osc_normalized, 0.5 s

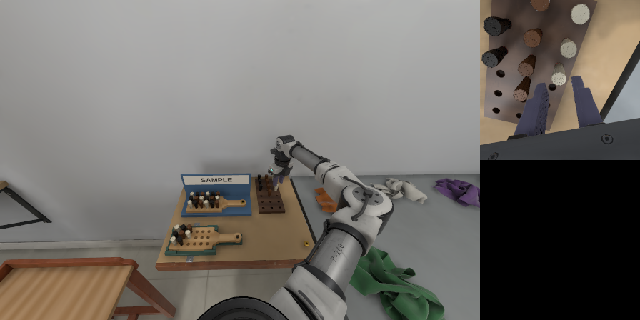R 834 -161 79, 0 -1 -100, 56 -83 0, 28. Base. Camera 257 4 647, 80 3 -60, 4 -100 0

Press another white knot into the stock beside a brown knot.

[0.003, -0.004, -0.143, 0.000, 0.000, 0.000, 0.49, 0.000, 0.000, 0.000]
